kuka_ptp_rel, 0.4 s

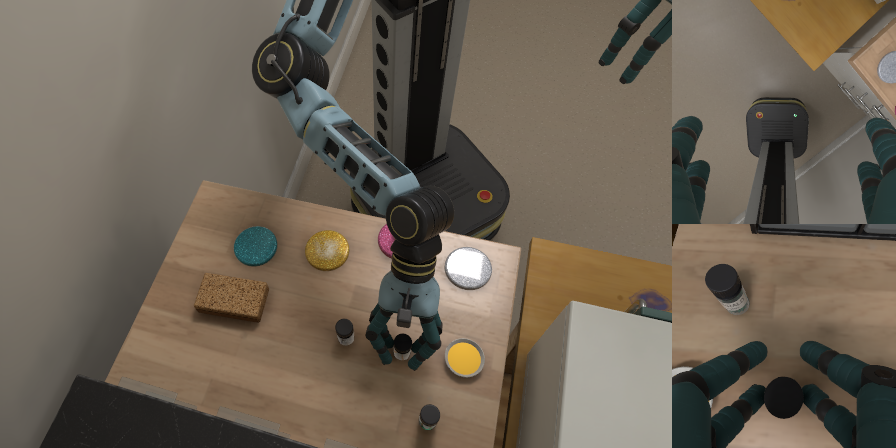R joints 30 52 -31 81 -152 68 -33, 583 -491 919, 44 -37 -82, -65 -76 0, 22, tips 19 -19 131, 19 19 131, -19 20 131, -19 -21 131. L joints 114 3 -95 69 -67 95 -24, 473 -44 1190, 0 0 -100, 0 -100 0, 112, tips 19 66 131, 19 -66 131, -19 -66 131, -19 66 131. Torso joints 776. Camera 767 -636 1704, -47 18 -87, 48 87 -7

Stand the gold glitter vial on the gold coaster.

R: PTP_REL {A1 0.24, A2 0.55, A3 0.30, A4 0.76, A5 0.55, A6 0.79, A7 -0.22}
R: GRIP(0.4)
R: SET_thumb({thumb_x 0.0, thumb_y 7.1, thumb_z -3.1})
R: SET_index({index_x 0.0, index_y -12.7, index_z -5.1})
R: SET_middle({middle_x 0.0, middle_y -12.7, middle_z -5.1})
R: SET_ring({ring_x 0.0, ring_y 13.1, ring_z -5.4})
